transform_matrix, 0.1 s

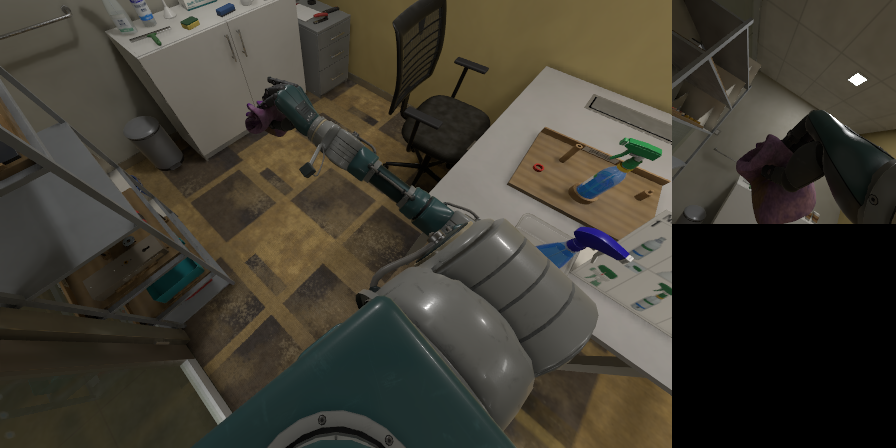R 615 -210 484, 88 33 -33, 32 11 94, 17, tips 26 14 124, 21 48 125, 3 45 125, -13 47 121, -28 87 110. Base. Head -37 62. Camera 105 -42 853, 37 -28 -88, -60 -80 0
matrix: -0.345 0.315 0.884 0.615 0.938 0.111 0.327 -0.210 0.005 0.942 -0.334 0.484; gripper: 0.017; thumb: 0.026 0.014 0.124; index: 0.021 0.048 0.125; middle: 0.003 0.045 0.125; ring: -0.013 0.047 0.121; little: -0.028 0.087 0.110
base: 0.000 0.000 0.000
head: -0.644 1.082

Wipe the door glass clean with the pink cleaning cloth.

matrix: -0.351 0.319 0.880 0.615 0.936 0.118 0.331 -0.211 0.002 0.940 -0.340 0.484; gripper: 0.003; thumb: 0.019 0.050 0.114; index: 0.018 0.028 0.115; middle: 0.005 0.038 0.120; ring: -0.012 0.047 0.122; little: -0.027 0.088 0.110
base: -0.057 0.016 0.131
head: -0.643 1.082
